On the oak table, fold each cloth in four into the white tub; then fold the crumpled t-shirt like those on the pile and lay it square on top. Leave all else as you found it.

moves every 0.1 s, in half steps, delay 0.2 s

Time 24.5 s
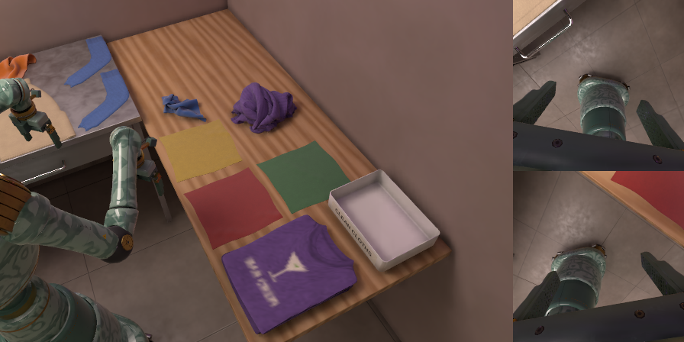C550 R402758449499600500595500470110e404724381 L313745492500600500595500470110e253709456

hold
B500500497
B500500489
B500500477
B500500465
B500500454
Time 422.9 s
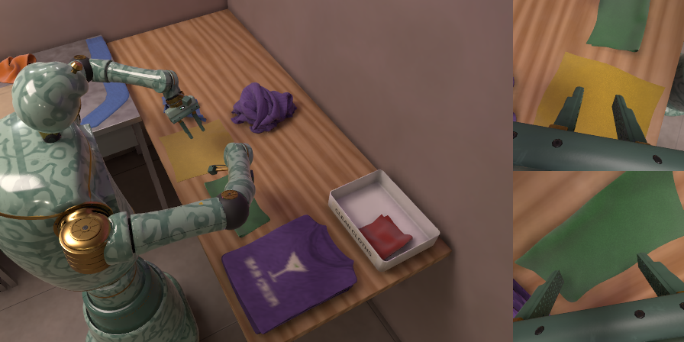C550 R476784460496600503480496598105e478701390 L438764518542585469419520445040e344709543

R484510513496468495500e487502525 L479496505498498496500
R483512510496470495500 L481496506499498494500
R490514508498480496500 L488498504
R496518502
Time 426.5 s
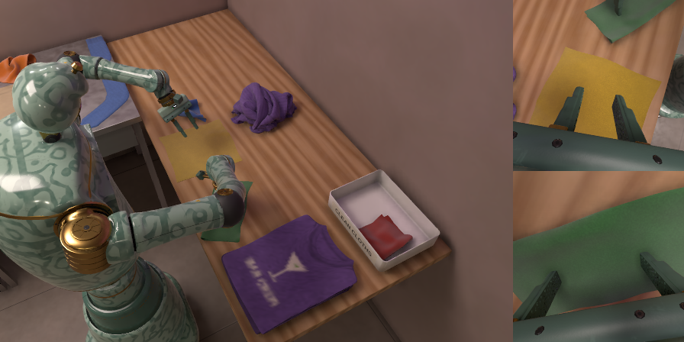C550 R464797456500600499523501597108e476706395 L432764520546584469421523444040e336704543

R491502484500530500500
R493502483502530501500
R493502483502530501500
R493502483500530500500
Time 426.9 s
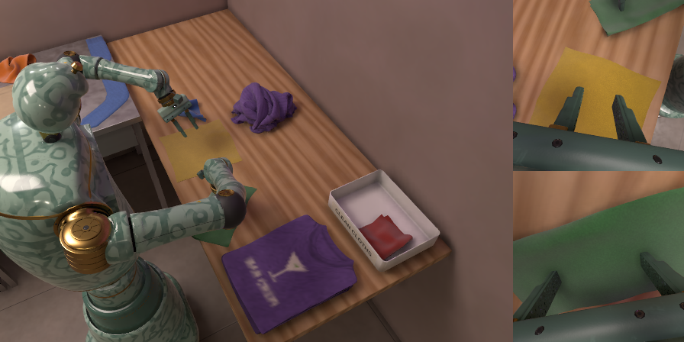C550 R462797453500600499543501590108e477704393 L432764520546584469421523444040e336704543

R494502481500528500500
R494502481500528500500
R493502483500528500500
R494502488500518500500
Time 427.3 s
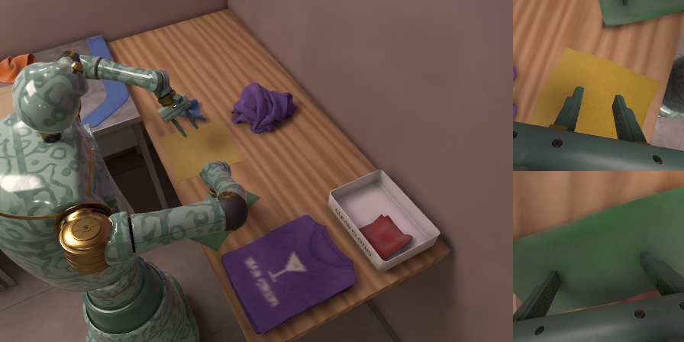C550 R461796449500600499560501580108e478703391 L432764520546584469421523444040e336704543

hold
hold
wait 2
R500486497502502497495
R498468496505502493490
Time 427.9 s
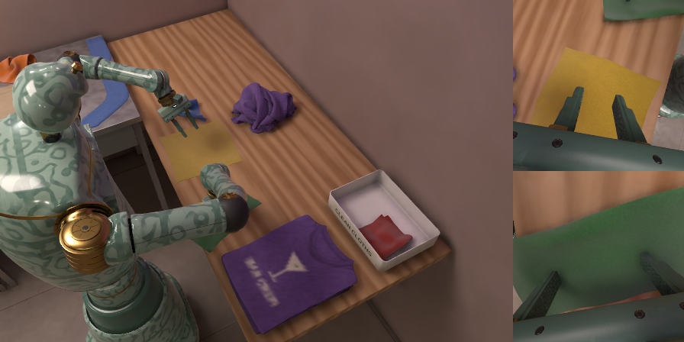C550 R460796448499600499568501573108e479703389 L432764520546584469421523444040e336704543

R498458499506500492497e508460496
R495460497506498492495
R492470487514496488500
R487482474521494483493
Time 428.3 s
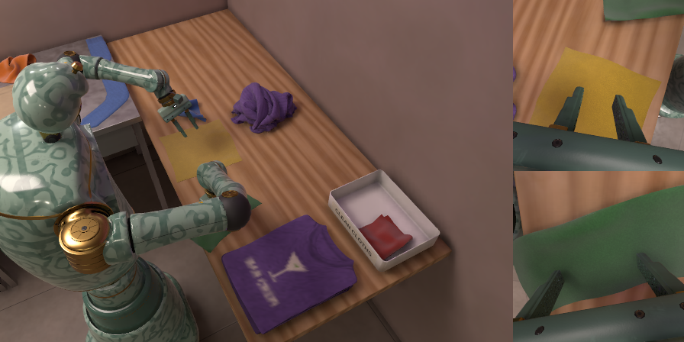C550 R460792447502600501569498573099e480698388 L432764520546584469421523444040e336704543

R481488467525494481500
R481488467525494481493
R480488469525494481500
R480488469527492480493
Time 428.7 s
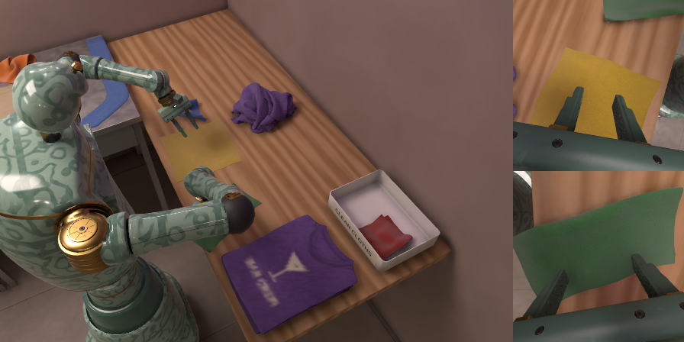C550 R458787444512598513565482573086e482694382 L432764520546584469421523444040e336704543

R479488468527492480500
R480488466527492480493
R480486466527494480500e495552441
R479488468527494480500e489566432
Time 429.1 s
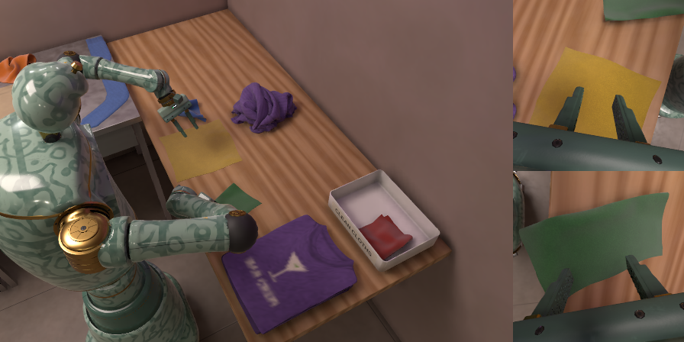C550 R454784437525591533558459571072e484699372 L432764520546584469421523444040e336704543

R476498468524494480500e478578431
R472508466523496482495e469582432
R469512464520498482500e463580435
R468514463520498482500e456572437
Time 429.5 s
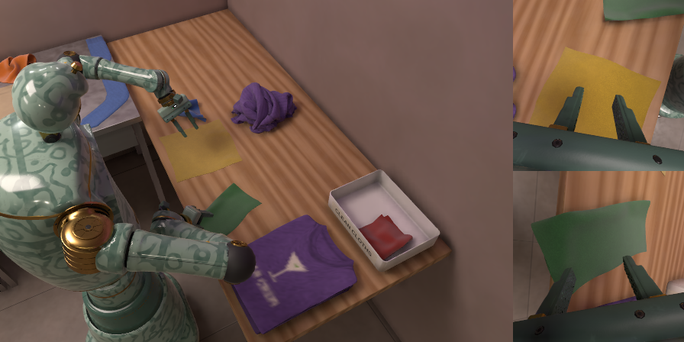C550 R448781430535577553546437562065e482712359 L432764520546584469421523444040e336704543

R468514463520498482500e452564440
R466514464520498482496e453554442
R466512464521498483500e452546447
R468514465521498483500e454540451
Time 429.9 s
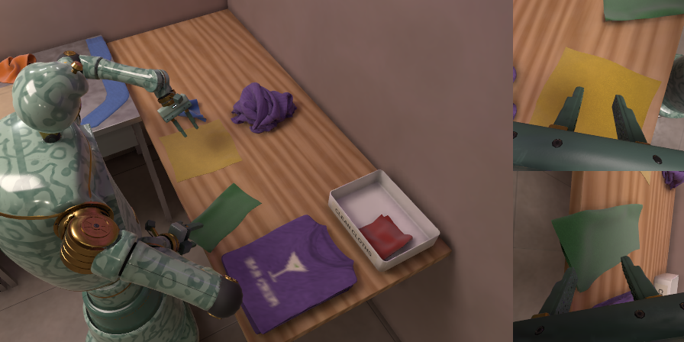C550 R442784422544564564537423552060e473727345 L432764520546584469421523444040e336704543

R479530481516498487500e458536463
R491548496511498491500e458534476
R498556503510500492500e463532486
R500552503509500494500
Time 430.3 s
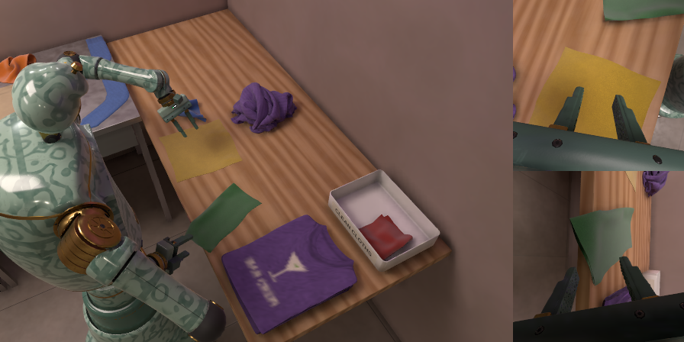C550 R436787416549549572528413541056e463736335 L432764519546584469421523444040e336704543

R499532502
R500512500
R500502500500500500500
hold
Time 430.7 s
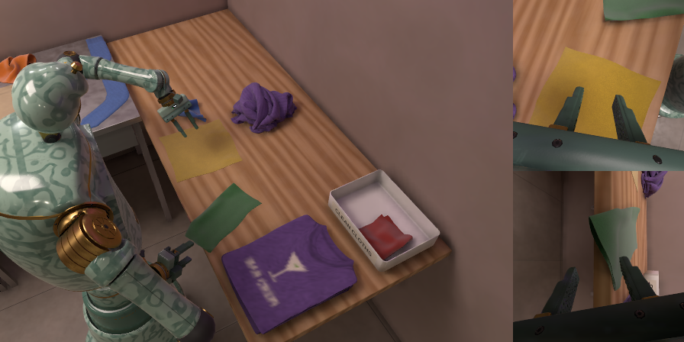C550 R436797417551543575524409535056e458741335 L432764520546584469421523444040e336704543

hold
R506498512
R512498525500500500497
R514498532
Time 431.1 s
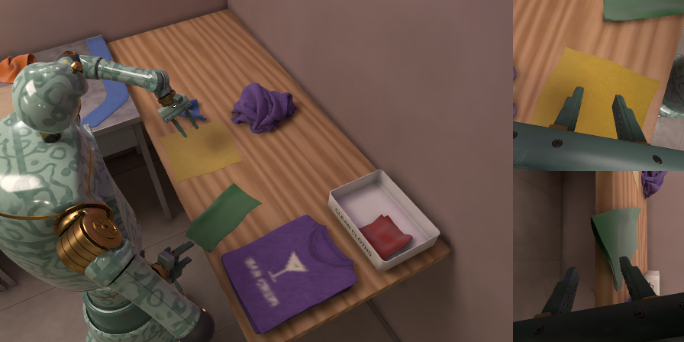C550 R436798417551542575524409535056e458741335 L432764520546584469421523444040e336704543

R513500531
R513500531
R513498531
R513498531
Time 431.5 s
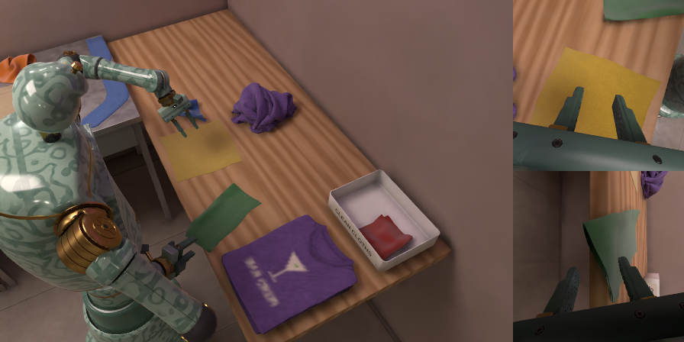C550 R438798423551542575524409535053e459742338 L432764520546584469421523444040e336704543

R512498525500500500483
R505490513
R499484502500500500476e508494503
R495486494
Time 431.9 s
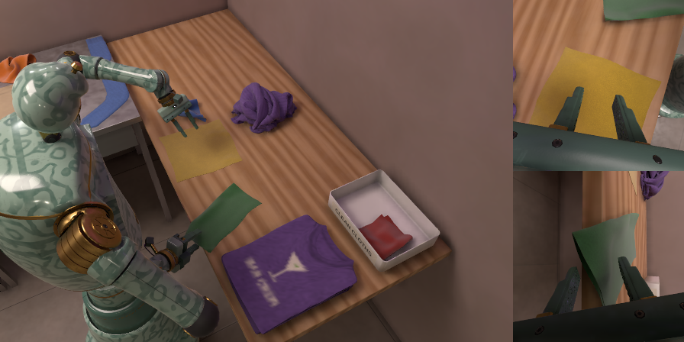C550 R441798428551542575524409535053e460742342 L432764520546584469421523444040e336704543

R496488492501500498479
R494498491
R494502491
hold
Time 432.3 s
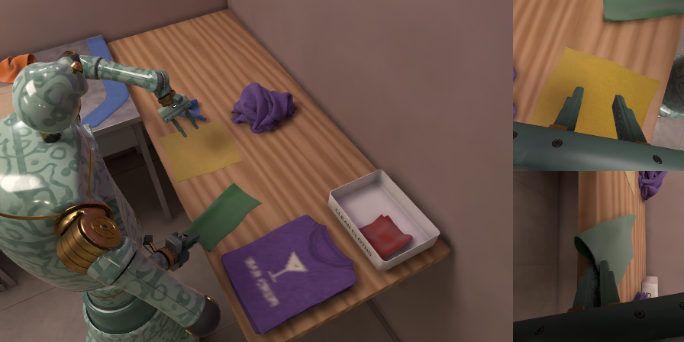C550 R440795428551542575524409535003e460742342 L432764520546584469421523444040e336704543

R498498496
hold
R500498500
hold
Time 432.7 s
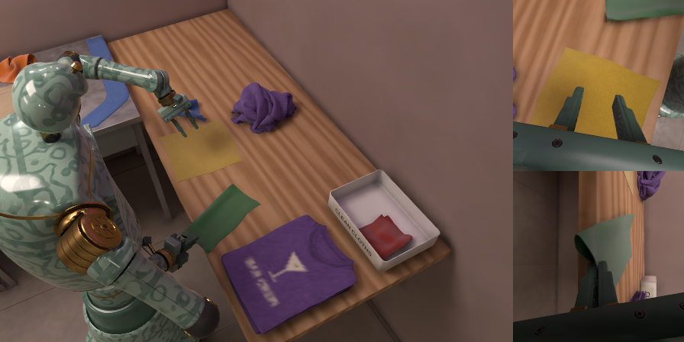C550 R440795427551542575523409535003e460742341 L432764520546584469421523444040e336704543

hold
R500498500499500502500
R507488505491500509500
R510476510482500515500
R512470514479500517500
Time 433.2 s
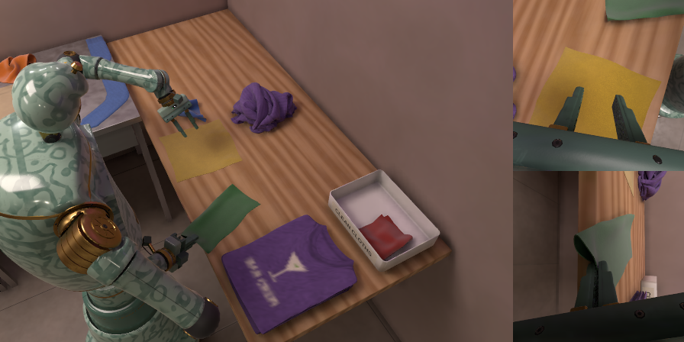C550 R440795427551544574525410536003e460741341 L432764520546584469421523444040e336704543

R510470514477500518500
R511472515477500518500e529472521
R513472516477500518500e532470527
R513474519477500518500
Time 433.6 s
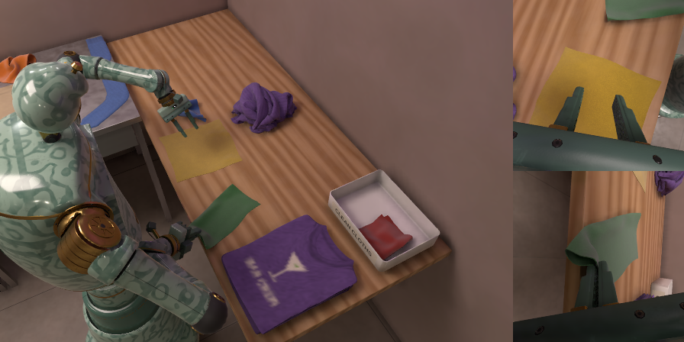C550 R442789430544560566535420549003e465737342 L432764520546584469421523444040e336704543

R512474518477500518500
R513474516477500518500
R513474516479500519500
R515478518476498520500
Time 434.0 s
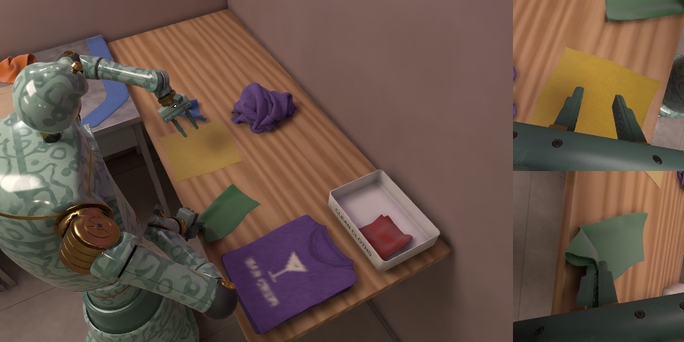C550 R445783434535575556544434561003e471731348 L432764520546584469421523444040e336704543

R516480519475498519500
R515482520473500520500
R515482520475500522500
R515480520475500522500
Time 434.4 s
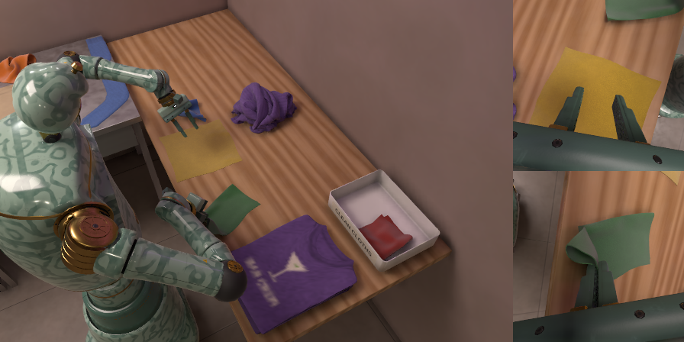C550 R448779438523588542551452572003e477723355 L432764520546584469421523444040e336704543

R517480521476500520500
R517486521476500520500
R518492523476500520500
R518494523477498518500
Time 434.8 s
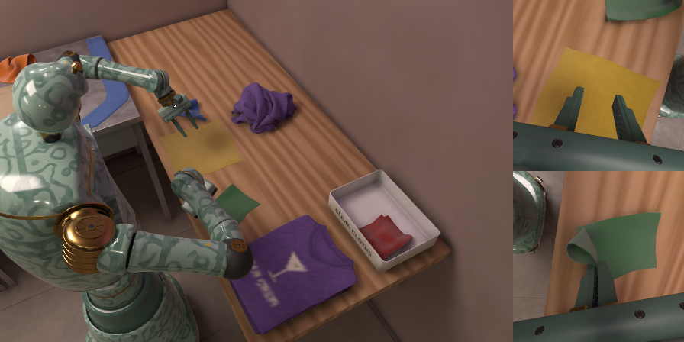C550 R452775443510596525556474578003e481714364 L432764520546584469421523444040e336704543

R520494524479498517500
R520494524477500516500
R518494523479500517500
R519498525482498515500
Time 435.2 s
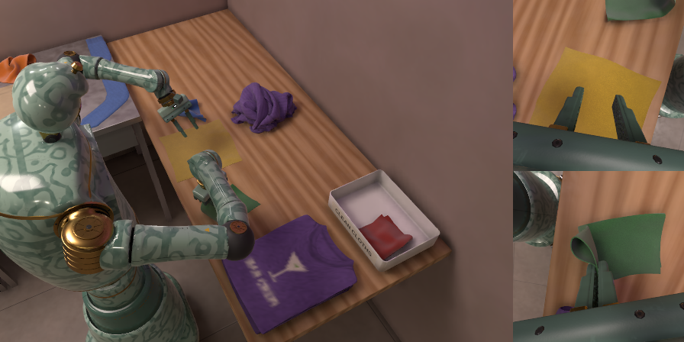C550 R456774448497600509557495582003e482708374 L432764520546584469421523444040e336704543

R519504525486498510500
R520508524487500508500
R520508524490500508500
R522508525490500508500
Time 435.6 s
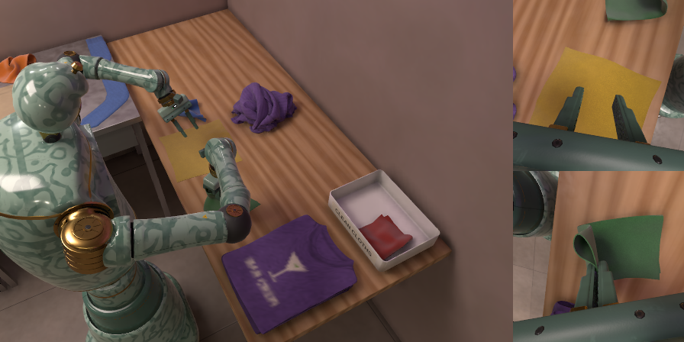C550 R460775453487599496556511582003e480706384 L432764520546584469421523444040e336704543

R522510525490498508500
R518512523
R516514519497500500500
R516516519
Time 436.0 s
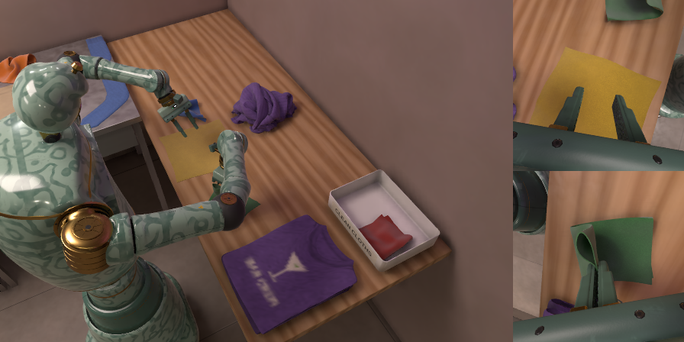C550 R465777458481597488555521581003e476707393 L432764520546584469421523444040e336704543

R516516519499498502500
R516516519
R515518518
R515520518501500498500
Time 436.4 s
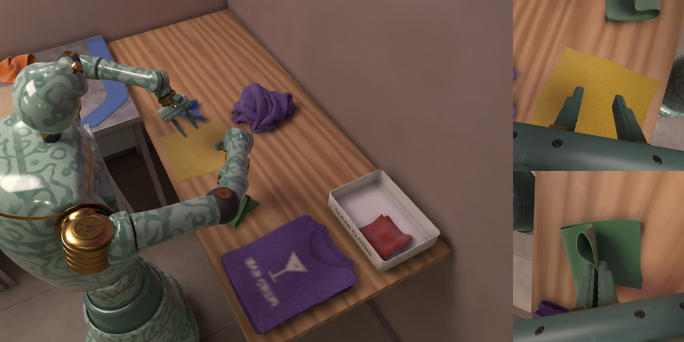C550 R469780463480597487554522581003e472709399 L432764520546584469421523444040e336704543

R516522519502500497500
R516524519503498495500
R515524518505498496500
R509514511
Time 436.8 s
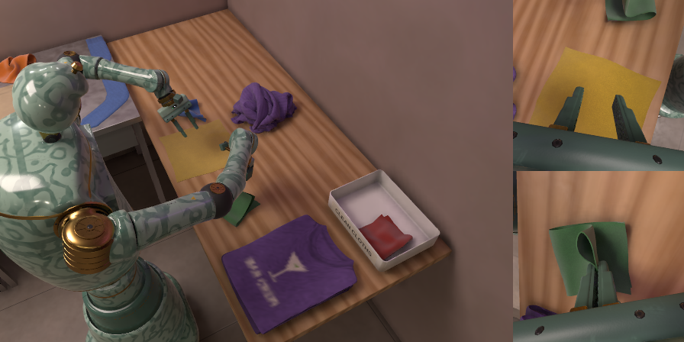C550 R472785467481597487554521582003e467712405 L432764520546584469421523444040e336704543

R502504504501500498500
hold
hold
hold
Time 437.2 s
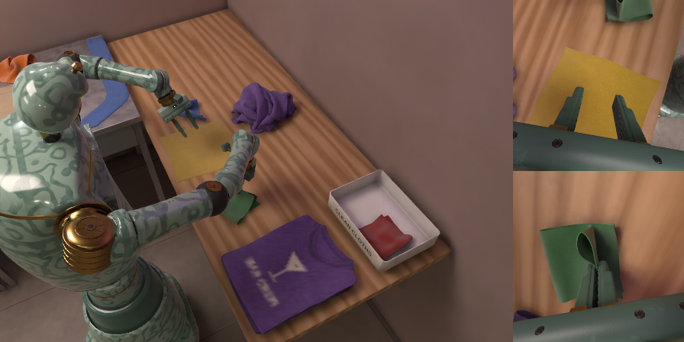C550 R473788469483598489554519582003e464713408 L432764520546584469421523444040e336704543

R502504501504500498513
R505506503506500495521
R507504507506500495500
R509500511508500496508
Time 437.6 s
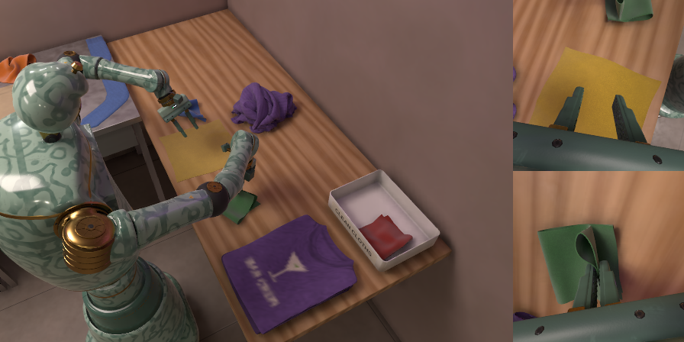C550 R474788469484598491554517583020e465714407 L432764520546584469421523444040e336704543

R511500515509500494500
R512500514509500494505
R512498514509500494500
R512496514509500494505
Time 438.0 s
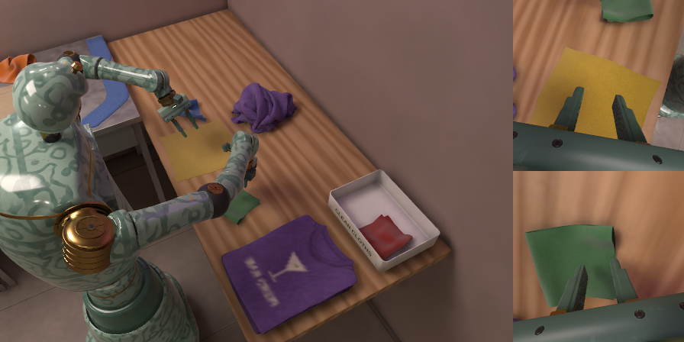C550 R476789472488599496554510583037e465714406 L432764520546584469421523444040e336704543

R513496516510500492500
R513494516510500492500
R509486509506500495500
R502478501505500496503
